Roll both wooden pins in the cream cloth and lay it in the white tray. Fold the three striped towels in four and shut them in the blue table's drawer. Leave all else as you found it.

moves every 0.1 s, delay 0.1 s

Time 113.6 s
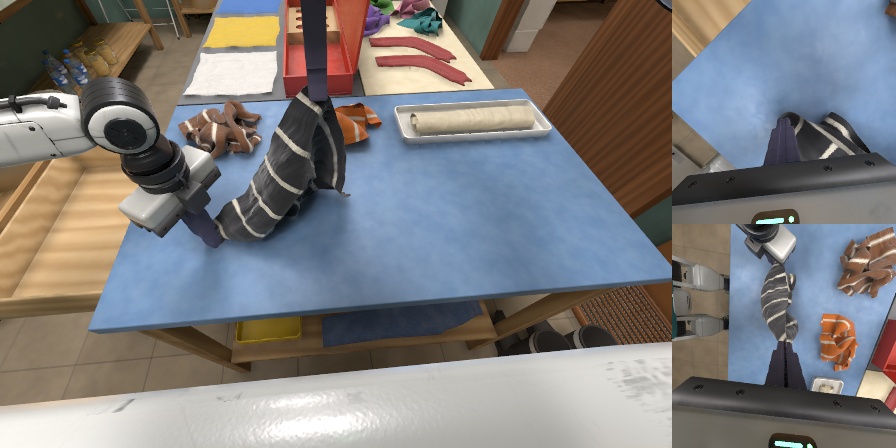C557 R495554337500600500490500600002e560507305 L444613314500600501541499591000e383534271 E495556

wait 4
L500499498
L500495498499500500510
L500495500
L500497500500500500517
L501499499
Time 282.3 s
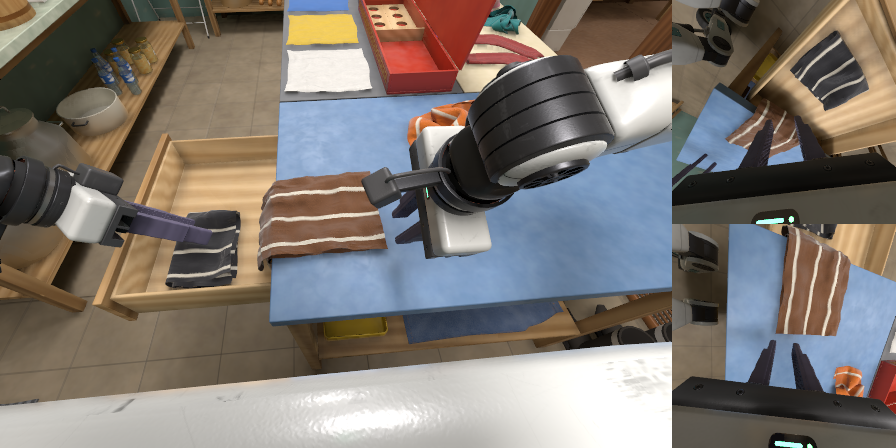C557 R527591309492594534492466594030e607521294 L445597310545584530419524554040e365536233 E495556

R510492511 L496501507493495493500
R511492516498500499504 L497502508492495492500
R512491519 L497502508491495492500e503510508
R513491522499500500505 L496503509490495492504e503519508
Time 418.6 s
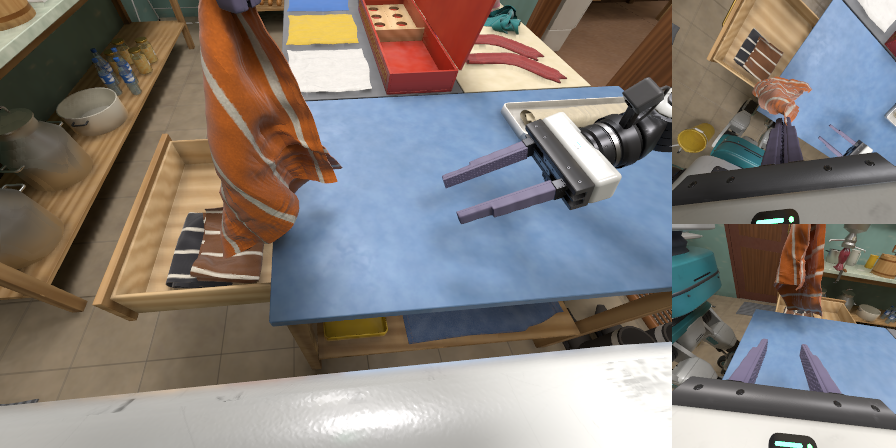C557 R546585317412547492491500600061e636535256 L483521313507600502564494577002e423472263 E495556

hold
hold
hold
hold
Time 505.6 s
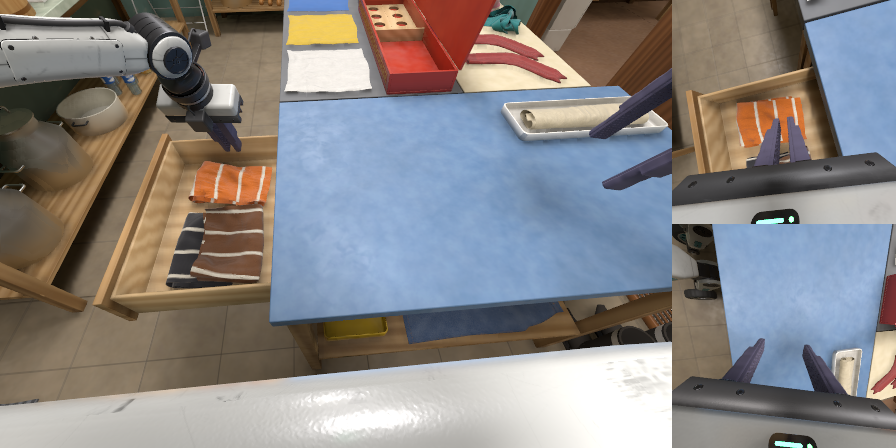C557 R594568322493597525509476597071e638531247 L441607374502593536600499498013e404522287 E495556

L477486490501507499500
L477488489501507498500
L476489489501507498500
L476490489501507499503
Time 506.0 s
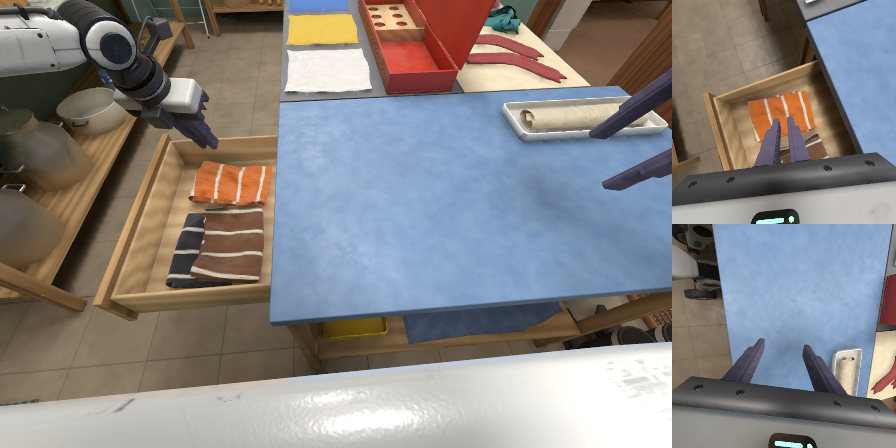C557 R595568322493597525509476597071e638531247 L431601369508592537599497487013e392521279 E495556

L477492489501507499500e481499480
L478494489501507498497e483499481
L478496490501507498500e484504482
L479497490501507498493
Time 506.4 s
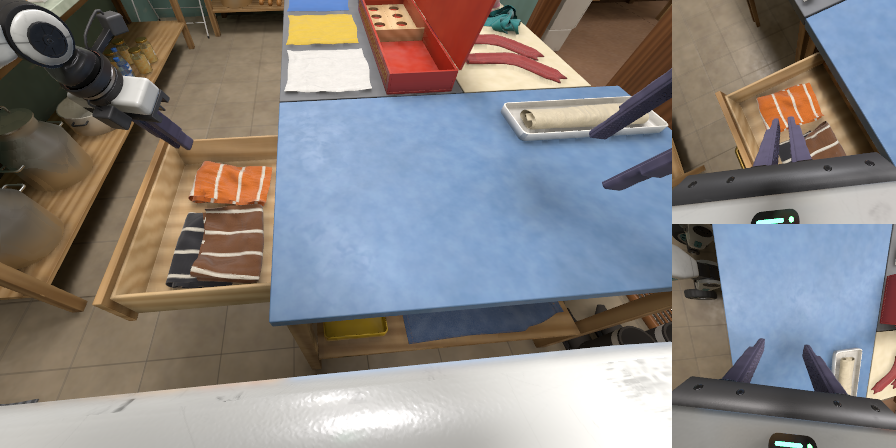C557 R595568322493597525509476597071e638531247 L420597364514591538597495476016e384521270 E495556

L480500490501506499500
L481502489502506499500
L480503489502506498500
L478504488502506498500
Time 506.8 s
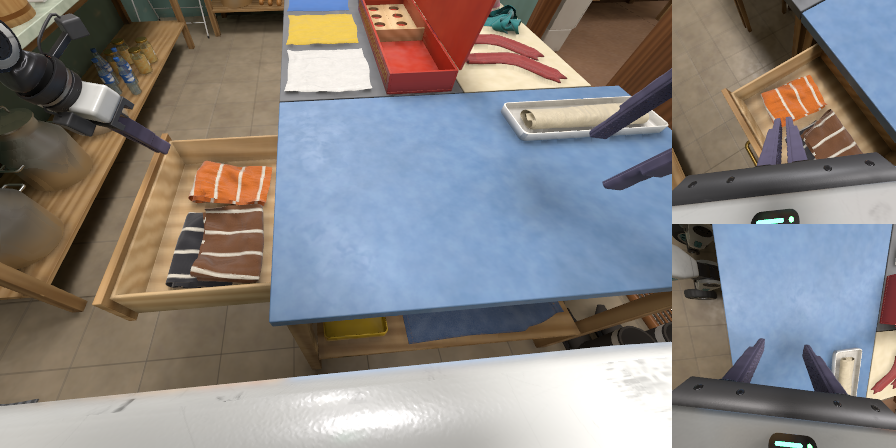C557 R595568322493597525509476597071e638531247 L410597359521590539593493465009e376525260 E495556

L478506488502507498500
L478507487502507497503
L478508487502507497503
L478508487502507498503
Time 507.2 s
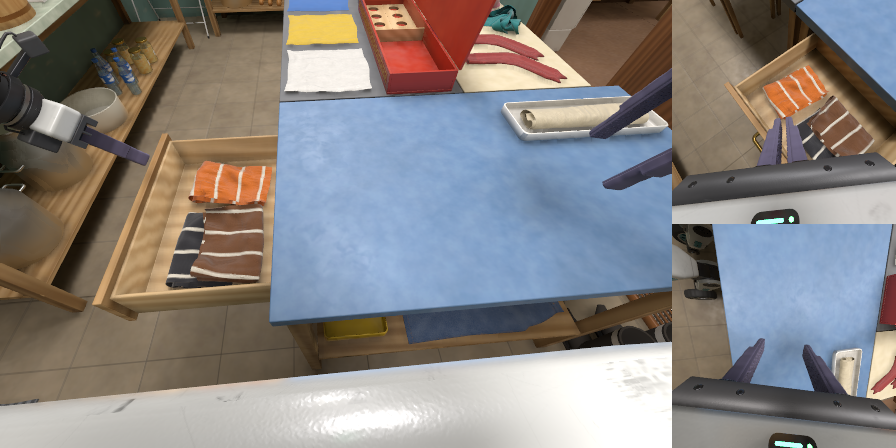C557 R595568322493597525509476597071e638531247 L400600353529587539589491455009e371529252 E495556

L478508488502507498503
L478509487503507498495e495505488
L479509488503506498500
L480508489502506498488
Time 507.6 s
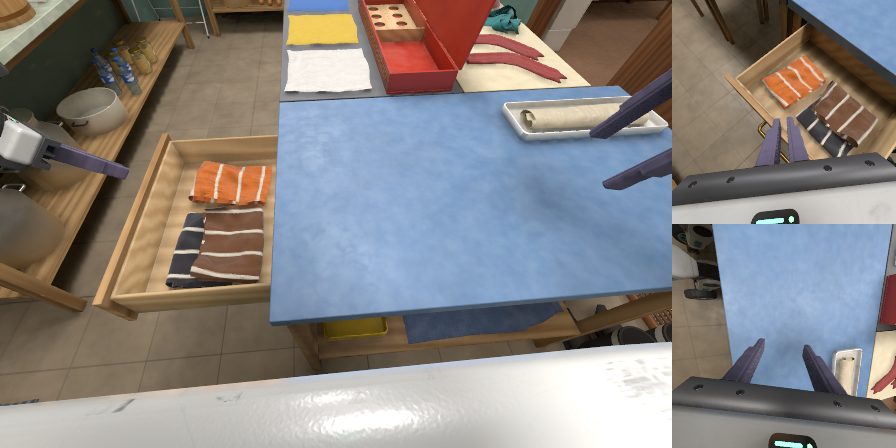C557 R595568322493597525509476597071e638531247 L392603348535585539584490446012e369532248 E495556

L482509489502506498500
L483508490502506498500
L485507490502505499500
L487506492502504499500
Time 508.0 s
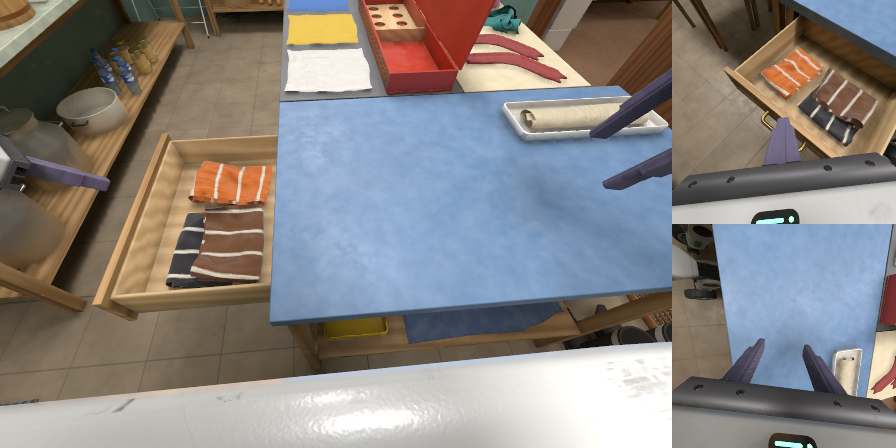C557 R595568322493597525509476597071e638531247 L383607343541583538578490438000e368535245 E495556

L489505494501503499500
L492504495500502499500
L496502497
L499500499500501500500
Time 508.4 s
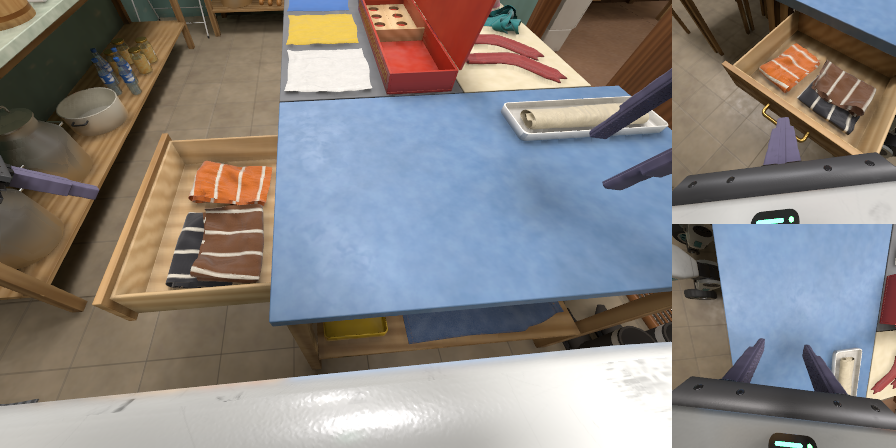C557 R595568322493597525509476597071e638531247 L378609340544581538575490435000e368536244 E495556

hold
hold
L500504501
L501507501
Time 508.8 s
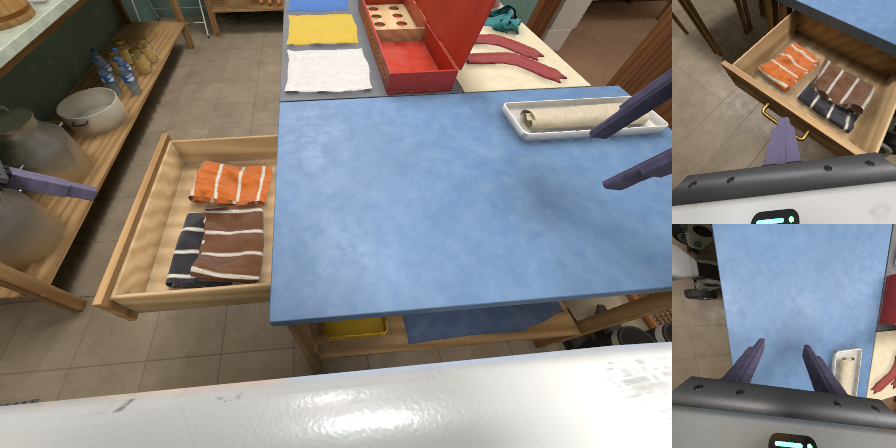C557 R595568322493597525509476597071e638531247 L378609340545581537574490434000e368536245 E495556

L502510501
L502511501
L502513502
L502514502
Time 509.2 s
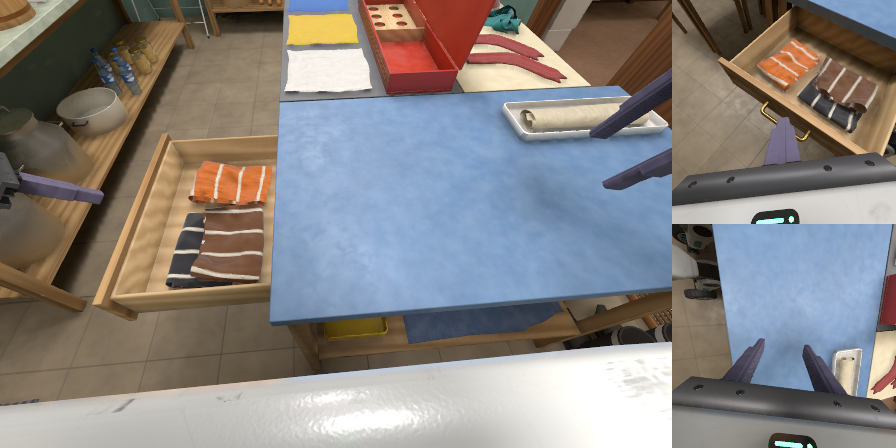C557 R595568322493597525509476597071e638531247 L379614341545581537574490434000e369538246 E495556

L503515502
L503515503
L503515502e503501506
L503514502e503501505
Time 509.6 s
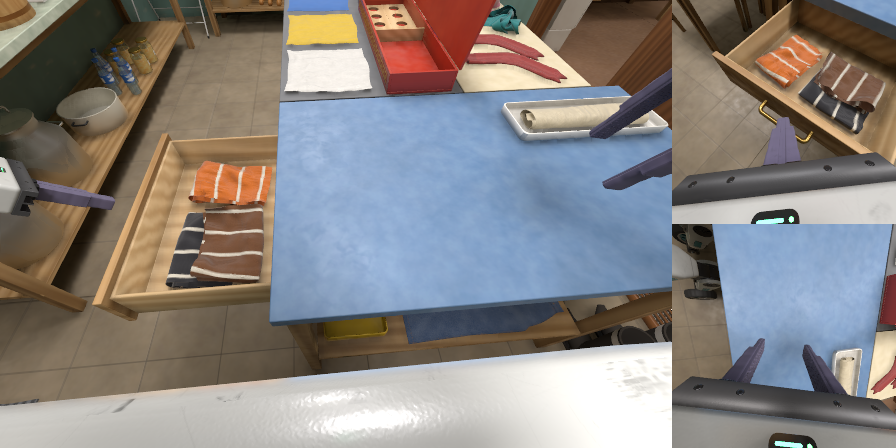C557 R595568322493597525509476597071e638531247 L380620341545581537574490434000e370540248 E495556

L504512503
L504511502
L503507502
L504506501
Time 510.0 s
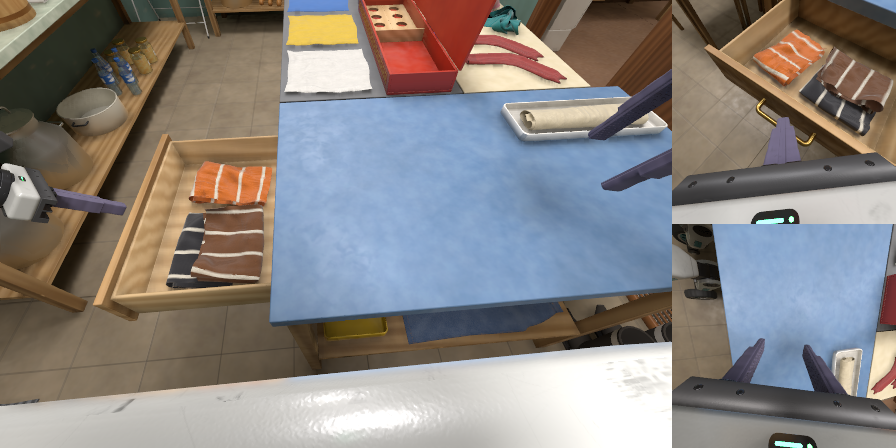C557 R595569322493597525509476597071e638531247 L382626342545581537574489434000e371542251 E495556

L504504501
L505502501
L505501502
L506501502
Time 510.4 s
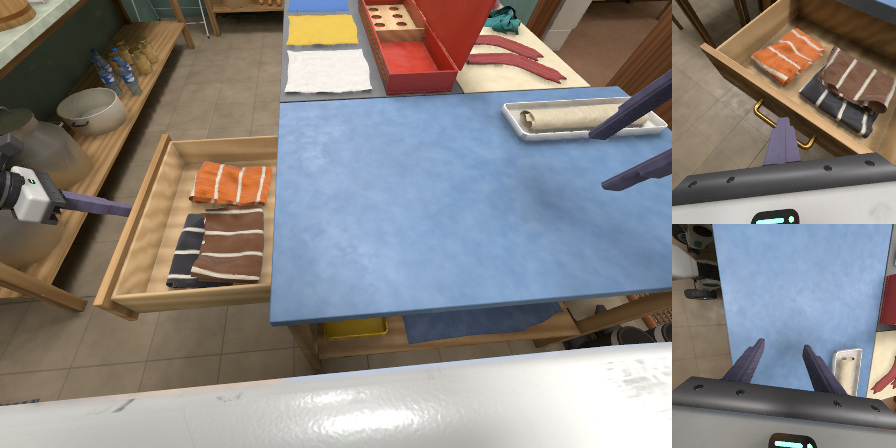C557 R595569322493597525509476597071e638531247 L383627343545581537574490434000e371543251 E495556

L507501501
L507500500
L507500501
L511500501
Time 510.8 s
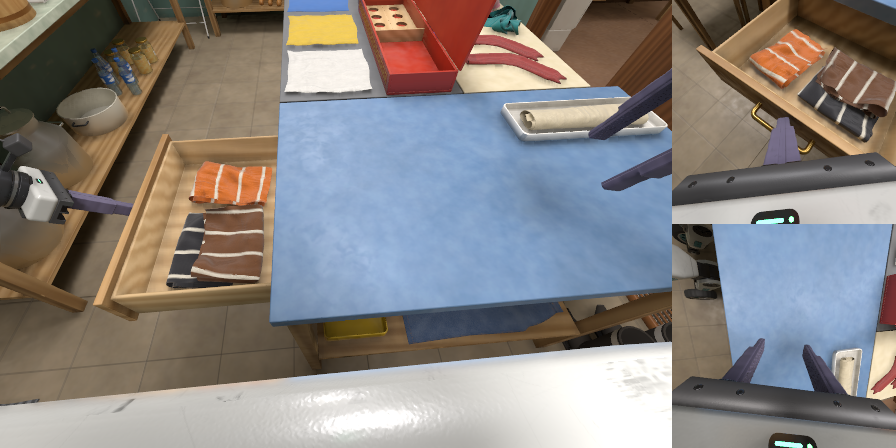C557 R595569322493597525509476597071e638531247 L386628344544581538575490434000e371543251 E495556

L515500501
L520500501
L524500502
L524500502500502498500
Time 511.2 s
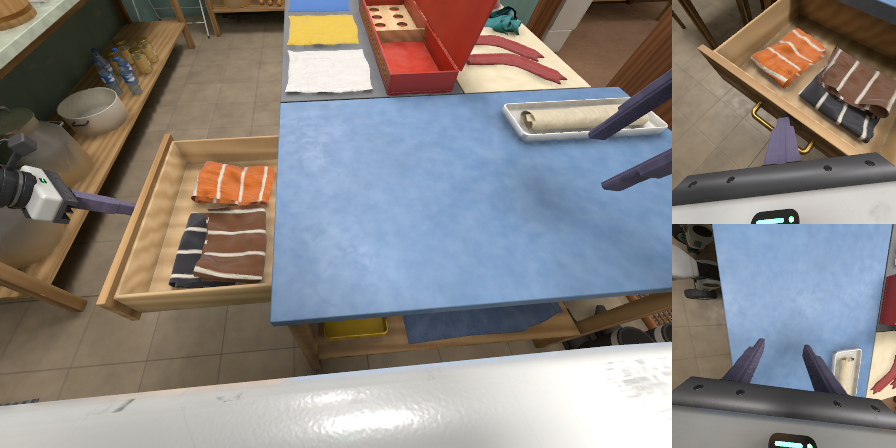C557 R595569322493597525509476597071e639531247 L388628344543582538576491435000e371542250 E495556

L525500502
L525500502
L526500502
L526500502
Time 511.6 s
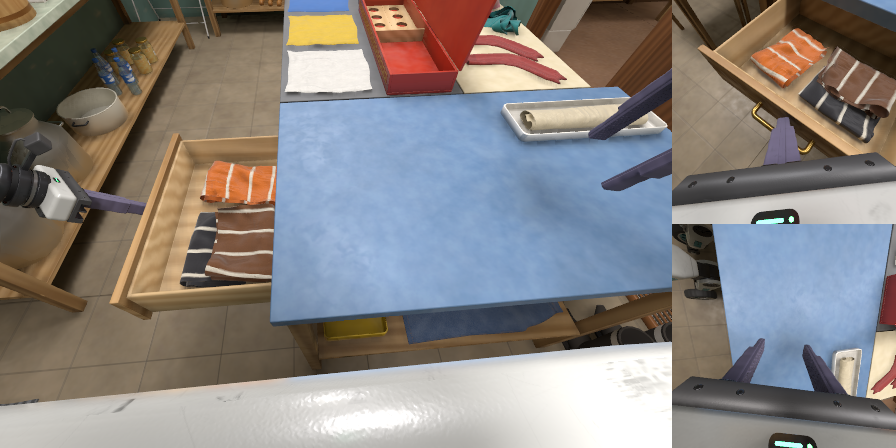C557 R595569322493597525509476597071e639531247 L393628344543582538576491435000e371542250 E495556

L527500502e502497506
L528500502
L528500502
L528500502
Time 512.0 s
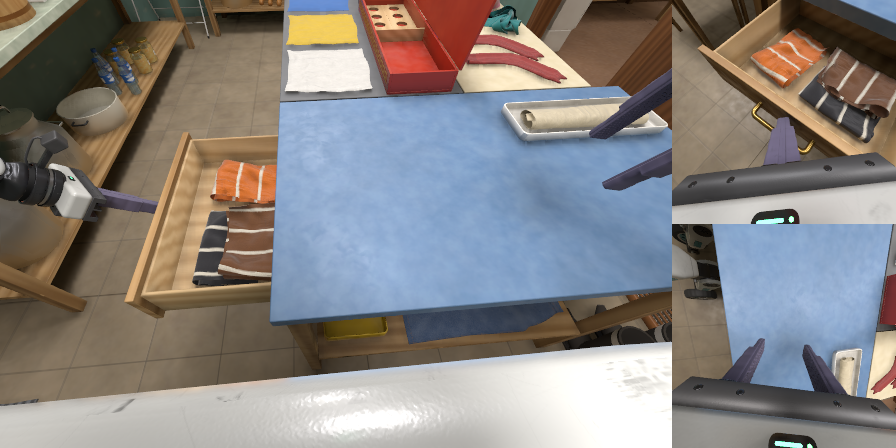C557 R595568322493597525509476597071e638531247 L401627345543582539576491435000e371540251 E495556

L529500502
L530500502
L529500502
L529500502
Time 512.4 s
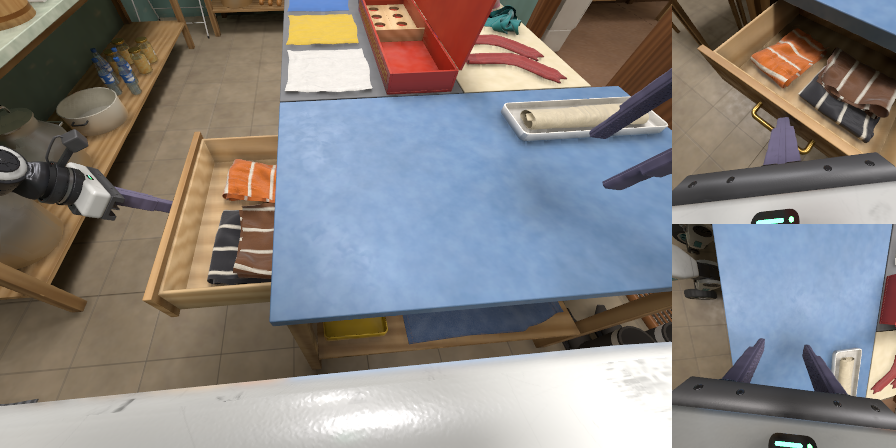C557 R595568322493597525509476597071e638531247 L409627346543582538576491435000e372539253 E495556

L529500502
L530500502
L530500502e505496510
L529500502
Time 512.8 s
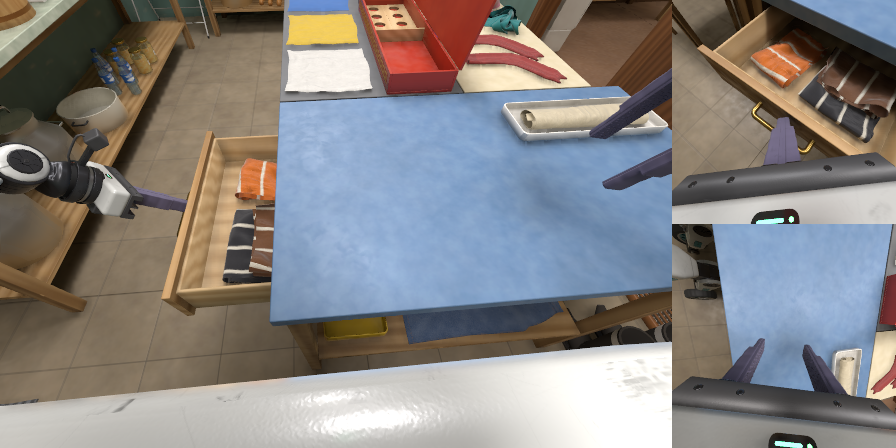C557 R595568322493597525509476597071e638531247 L416627346543582538575491435000e373539255 E495556

L529500502
L529500502
L529500502
L529500502
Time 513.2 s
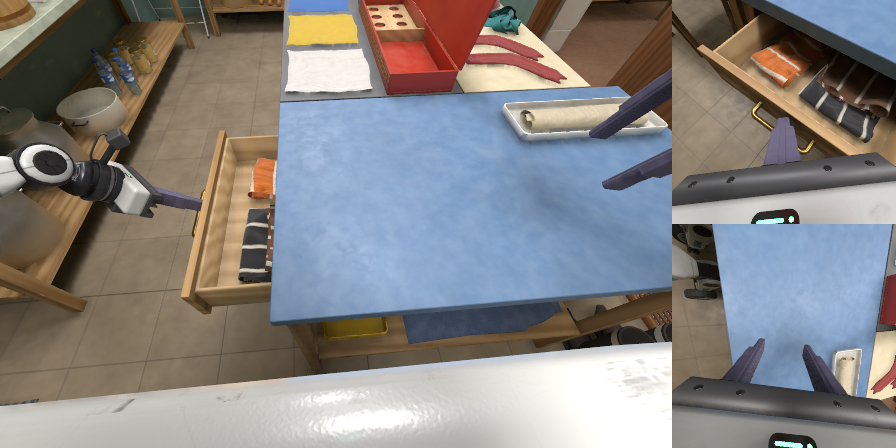C557 R595568322493597525509476597071e638531247 L424627347543582538575491435000e374537258 E495556

L528500502
L527500502
L527500502
L527500502e508497512
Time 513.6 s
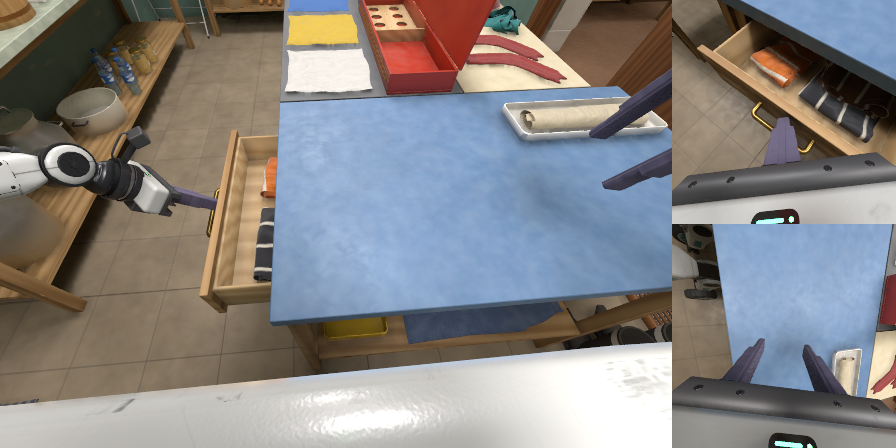C557 R595568322493597525509476597071e638531247 L433627348543582538575491435000e377536263 E495556

L526500502e509495514
L526500502e509496513
L525500502e508499510
L524500502
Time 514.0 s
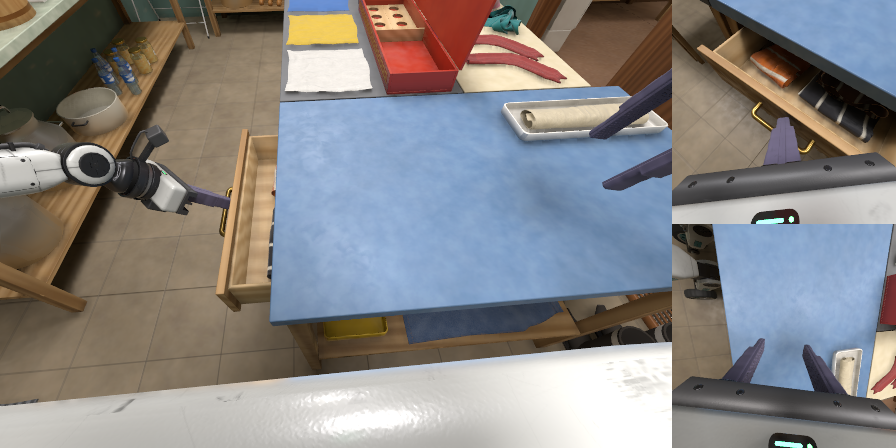C557 R595568322493597525509476597071e638531247 L440627349543582538575490435000e379534266 E495556

L523500502
L523500502
L522500501
L521500501
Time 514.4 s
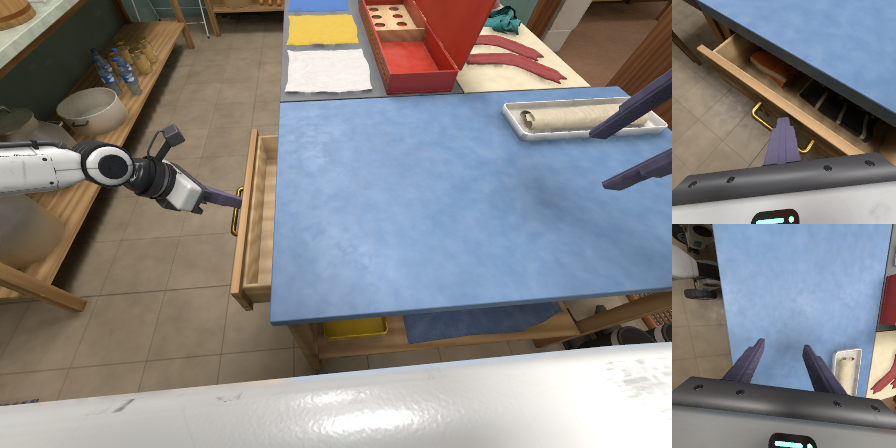C557 R595568322493597525509476597071e638531247 L446628349543582538575490435000e383533270 E495556

L521500501
L520500501
L519500501e505505506
L517500501e503507504
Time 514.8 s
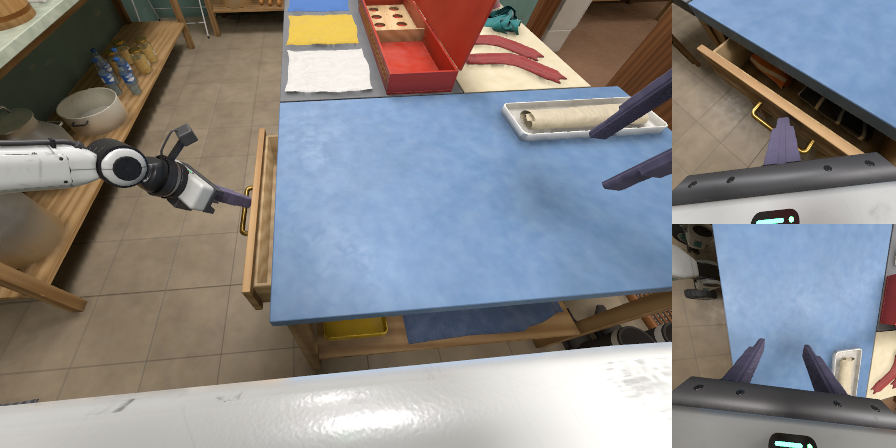C557 R595568322493597525509476597071e638531247 L451628350543582538575490435000e385533273 E495556

L516500501
L515500501
hold
hold
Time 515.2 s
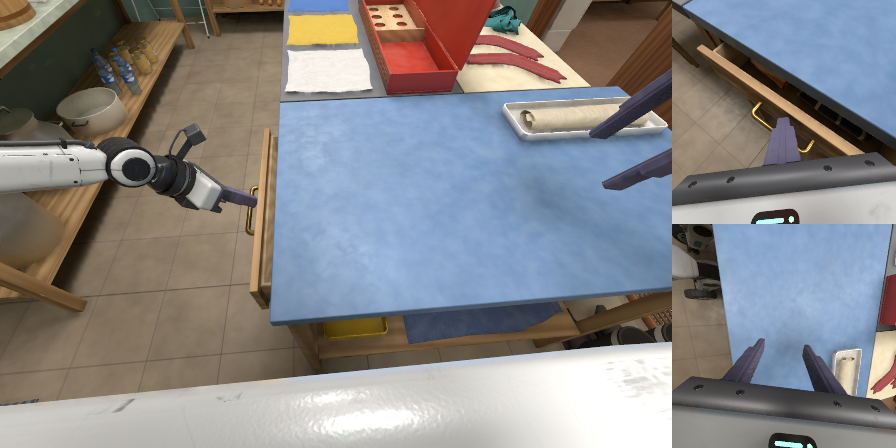C557 R595568322493597525509476597071e638531247 L454628350543582538575490435000e385533274 E495556

hold
L511500501
L514500501
L515500501
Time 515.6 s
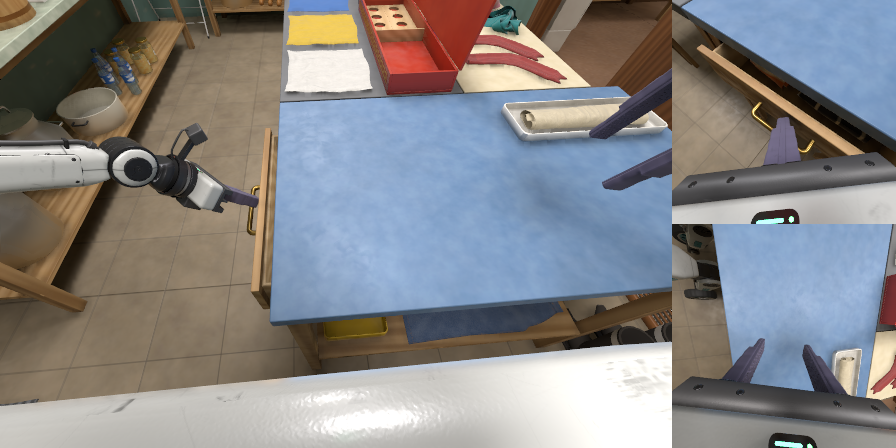C557 R595568322493597525509476597071e639531247 L455628350544582538575490435000e386533274 E495556

L515500501
L515500501
L514500501
L512500501
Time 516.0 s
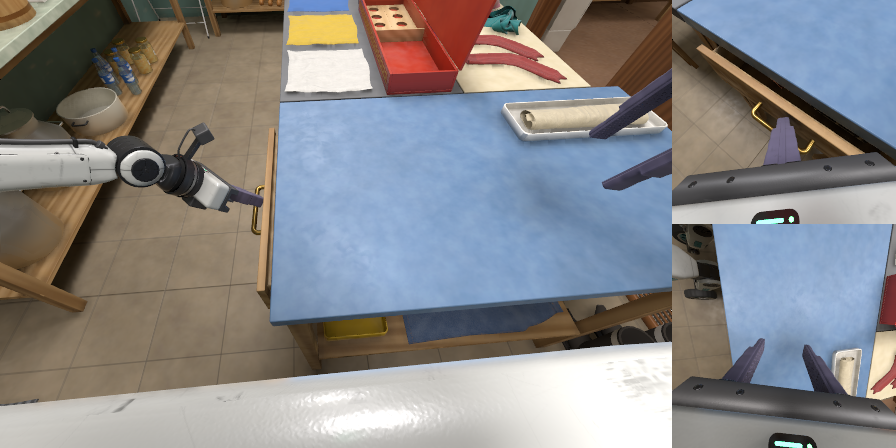C557 R595568322493597525509476597071e638531247 L457628350543582538575490435000e387533275 E495556

hold
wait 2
L510500500
L512500501
L514500501
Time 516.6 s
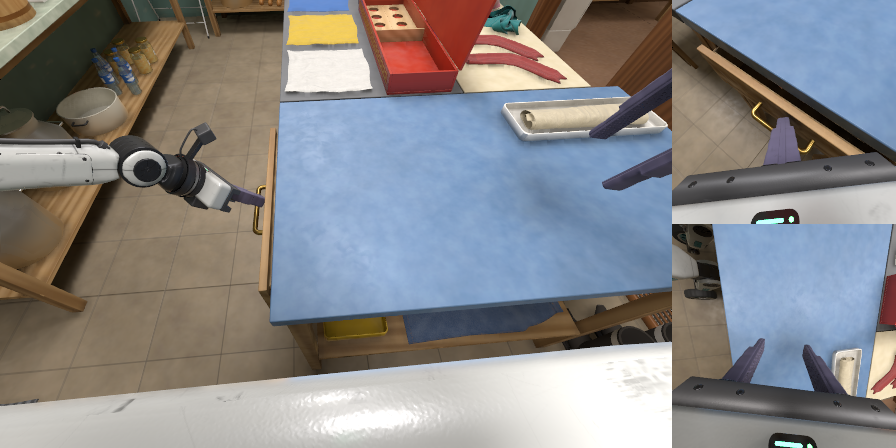C557 R595568322493597525509476597071e639531247 L458628350544582538575490435000e388533276 E495556

L514500501
L513500501
L512500501
L511500500
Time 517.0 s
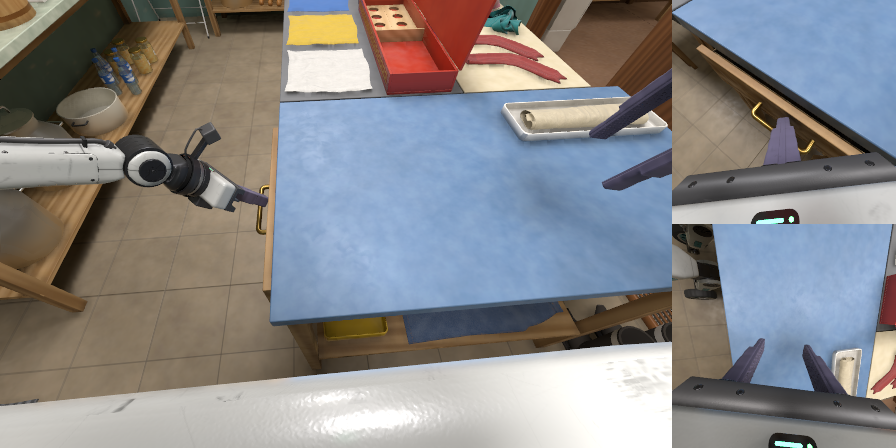C557 R595568322493597525509476597071e638531247 L460628351544582538575490435000e389532277 E495556

hold
hold
L511500501
L513500501
L514500501
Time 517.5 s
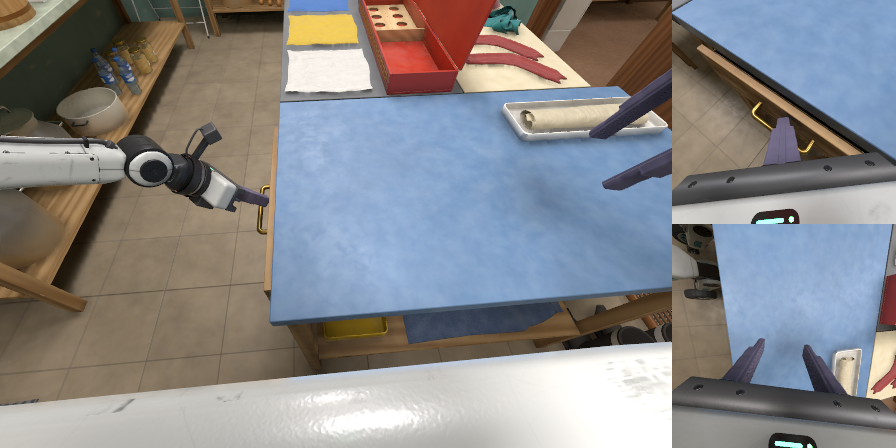C557 R595568322493597525509476597071e639531247 L460628351544582538575490435000e389532277 E495556

L513500501
L513500501e502507503
L512500501e501508502
L511500500e502505502
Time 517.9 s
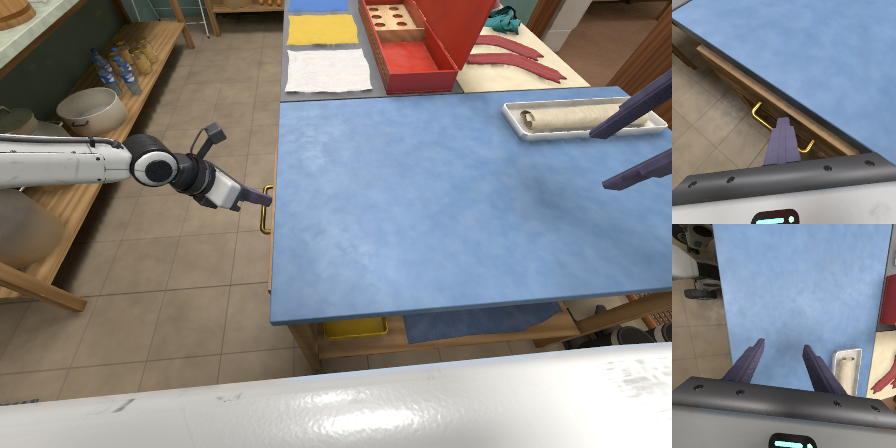C557 R595568322493597525509476597071e638531247 L462628351544582538575490435000e390534278 E495556

Le502503503
hold
hold
L511500500
L512500501
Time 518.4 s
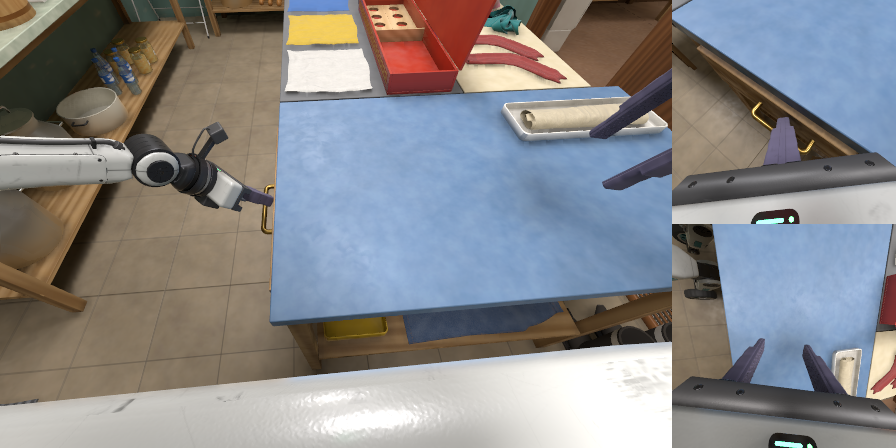C557 R595568322493597525509476597071e638531247 L463627351543582538575490435000e390534278 E495556

L514500501
L514500501
L513500501
L512500500
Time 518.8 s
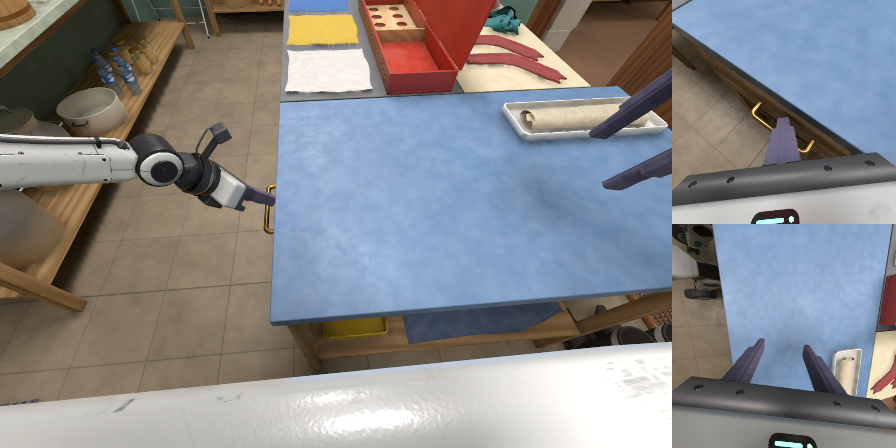C557 R595568322493597525509476597071e638531247 L464627351543582538575490435000e391534279 E495556

L511500500
hold
L510500500
hold
hold
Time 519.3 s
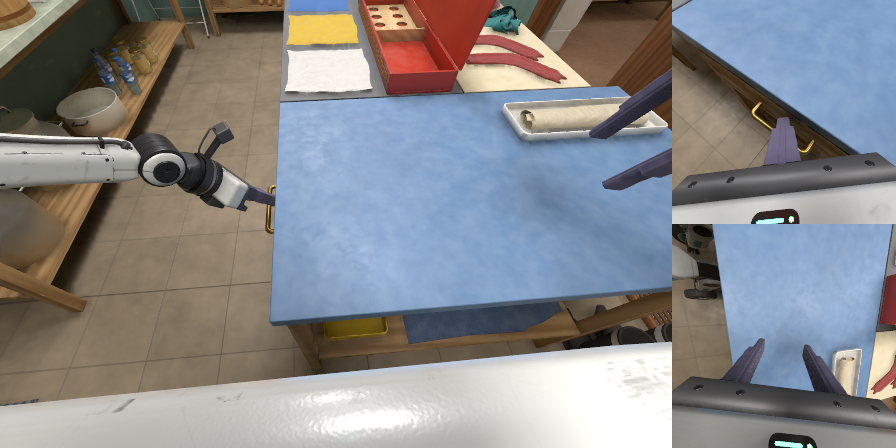C557 R595568322493597525509476597071e638531247 L465627351543582538575490435000e391533279 E495556

L511500500
L512500500
L513500501
L513500501
L512500501
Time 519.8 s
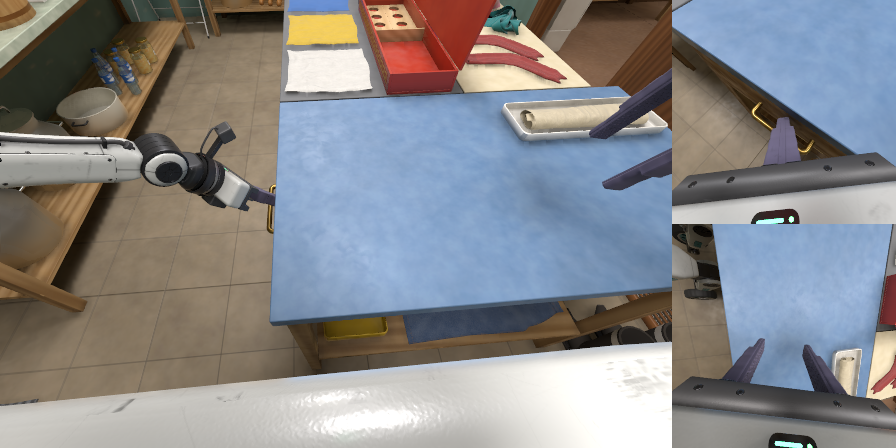C557 R595568322493597525509476597071e638531247 L466627351543582538575490435000e392533280 E495556

L512500500
hold
hold
hold
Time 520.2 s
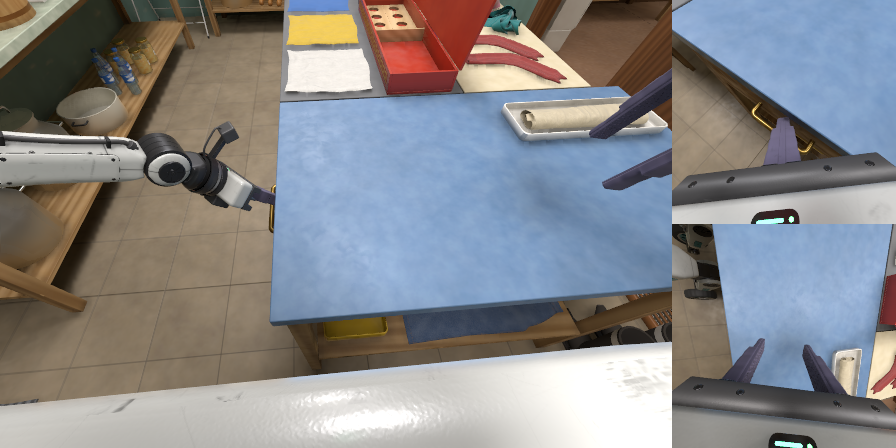C557 R595568322493597525509476597071e638531247 L467627351543582538575490435000e392533280 E495556

L510500500501503497500
L510500500503504495500
L510501500504505494500
L510501500504507493500
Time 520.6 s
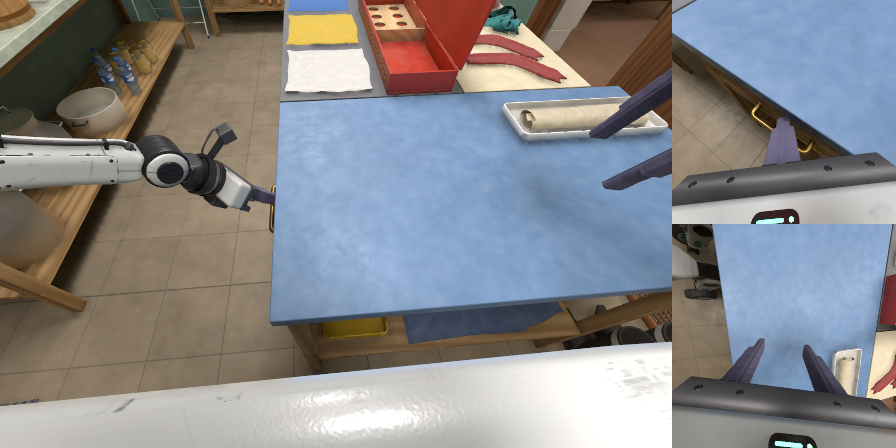C557 R595568322493597525509476597071e638531247 L467628351546580538574490433000e391535279 E495556

L511501500505508492500
L511501500506507492500
L510501499506507492500
L510501499506508492500
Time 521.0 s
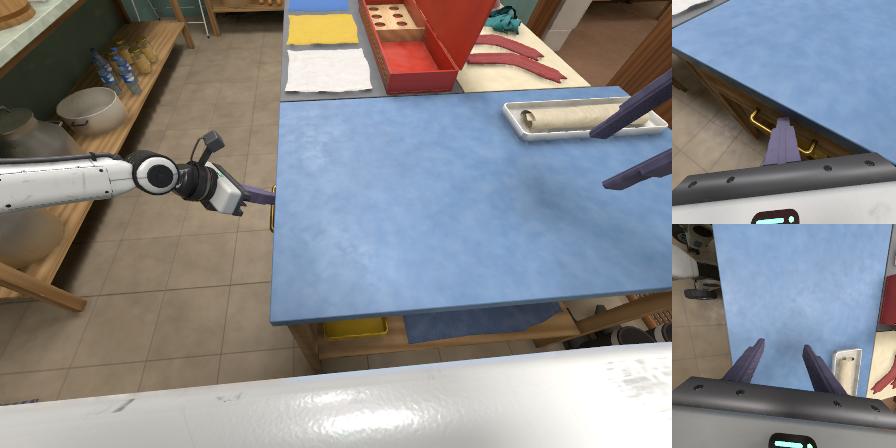C557 R595568322493597525509476597071e639531247 L468628352557572539566488426000e387544274 E495556

L510501498505509492500
L510501498505508492500
L510500497505507493500
L510500497504507494500
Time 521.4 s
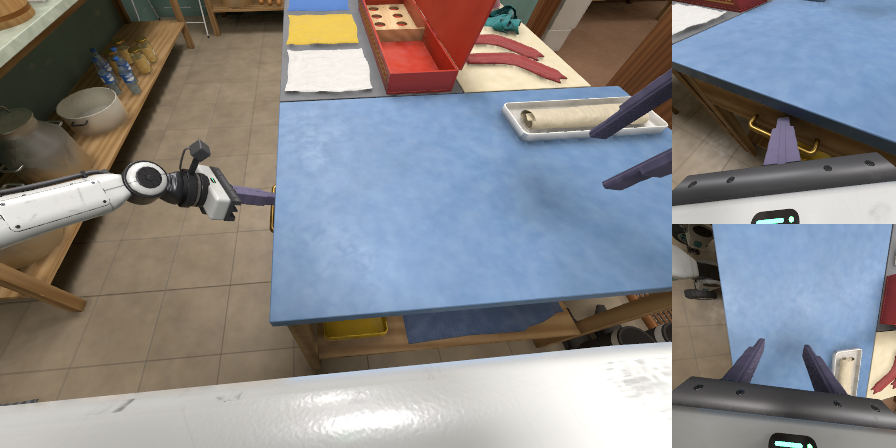C557 R595568322493597525509476597071e638531247 L468628352569561539557487419000e385558267 E495556

L509500496503506495500
L509500496503504496500
L509500496502503497500
hold
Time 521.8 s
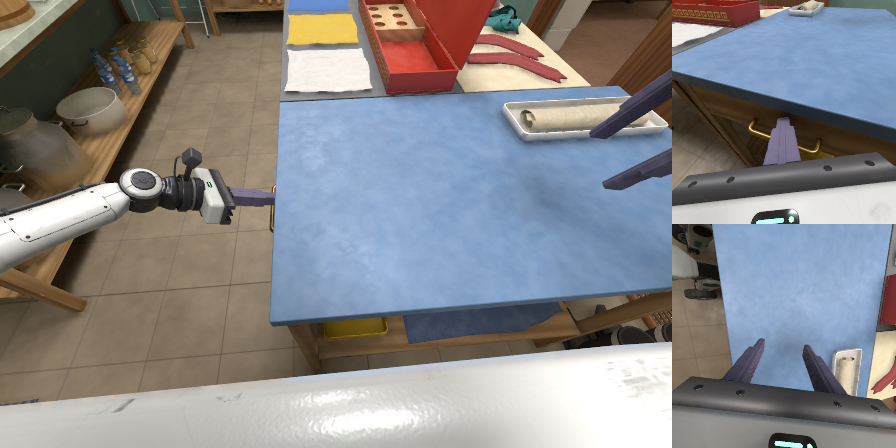C557 R595568322493597525509476597071e638531247 L468628352575554538551489415000e386564264 E495556

hold
L510500495
L511500495
L513500496
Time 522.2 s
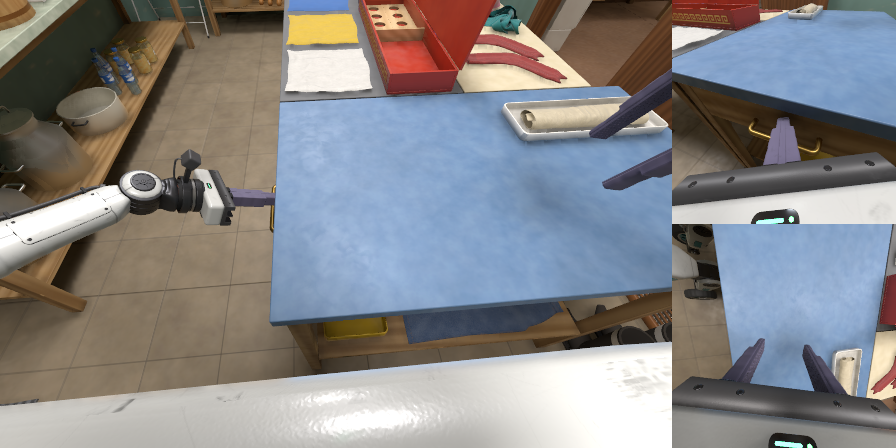C557 R595568322493597525509476597071e638531247 L468628352576553538551489415000e386565264 E495556

L514500496
L515500496499503499500
hold
L514500496
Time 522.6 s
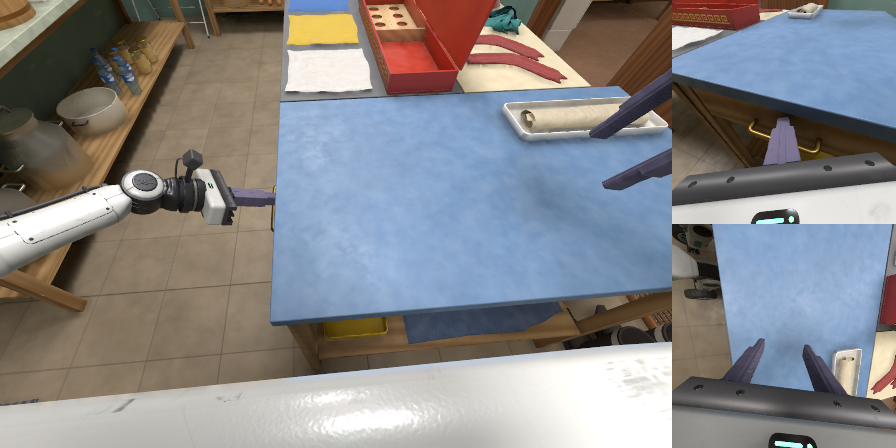C557 R595568322493597525509476597071e639531247 L469628352575553538551489415000e386565264 E495556

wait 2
L515500496
L516500496
L518500496
L519500496
L521500496
L522500496
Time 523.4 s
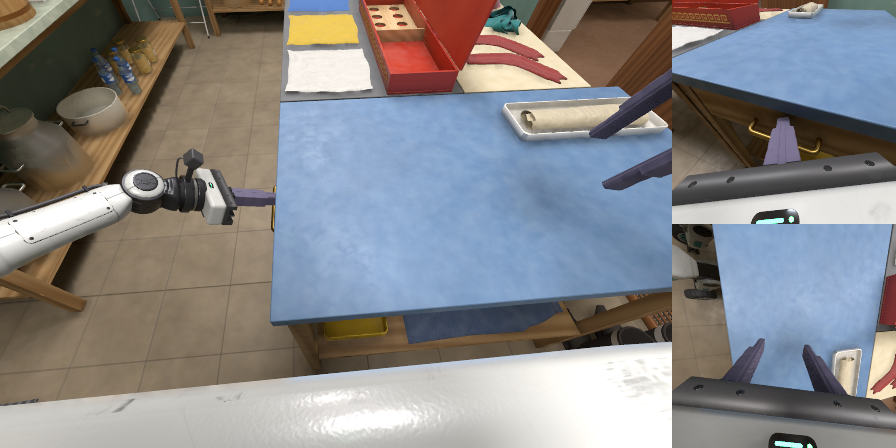C557 R595568322493597525509476597071e639531247 L469628353575554538551489415000e386565265 E495556

L524500497
L525500497
L527500497
L528500497
